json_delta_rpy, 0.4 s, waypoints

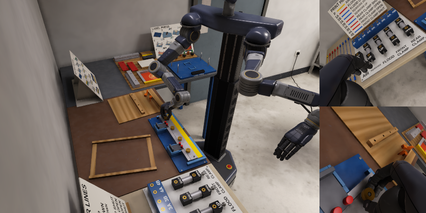R 385 -131 56, -1 0 -100, -6 -100 0, 13, tips 16 32 123, 25 64 126, 6 57 123, -10 43 56, -22 42 51. L 400 560 274, 0 0 -100, -92 38 0, 96, tips 15 12 123, 21 -106 124, 4 -106 125, -13 -107 122, -28 -104 102. Base. Camera 1257 633 1014, -58 -55 -60, -68 73 -1

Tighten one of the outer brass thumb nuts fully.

{"right": {"position": {"x": 2.8, "y": -0.6, "z": 0.5}, "rotation": {"roll": 0.2, "pitch": -0.2, "yaw": -0.7}, "grip": 0.00, "thumb": {"thumb_x": 2.3, "thumb_y": 3.8, "thumb_z": -1.6}, "index": {"index_x": -1.2, "index_y": -2.7, "index_z": -1.1}, "middle": {"middle_x": 0.1, "middle_y": -0.8, "middle_z": -0.4}, "ring": {"ring_x": -0.9, "ring_y": -0.2, "ring_z": 0.0}, "little": {"little_x": 0.5, "little_y": -0.4, "little_z": 0.7}}, "left": {"position": {"x": 1.1, "y": 0.6, "z": -0.9}}, "base": {"forward": 0.1, "left": 0.1, "turn_left": 0.0}}
